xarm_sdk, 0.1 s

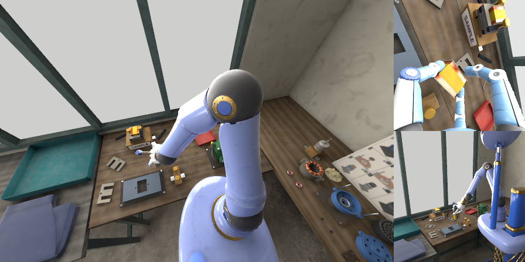R 372 317 129, 49 37 -79, 77 -60 20, 53, tips 0 -40 147, 17 10 142, -36 23 147. Base. Camera 14 143 755, 61 -7 -79, -11 -99 0
arm.set_servo_cartesian([371.9, 316.7, 128.6, 165.5, -35.3, 60.7])
arm.set_gripper_position(314)
arm.move_thumb(0.0, -40.5, 146.7)
arm.move_index(17.3, 10.2, 141.6)
arm.move_middle(-35.5, 22.8, 146.6)
base.move(0.0, 0.0, 0.0)

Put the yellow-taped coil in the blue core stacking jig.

arm.set_servo_cartesian([339.9, 357.7, 126.7, 167.0, -38.1, 79.8])
arm.set_gripper_position(224)
arm.move_thumb(0.0, -24.2, 142.7)
arm.move_index(17.0, 9.5, 141.2)
arm.move_middle(-19.6, 3.6, 140.4)
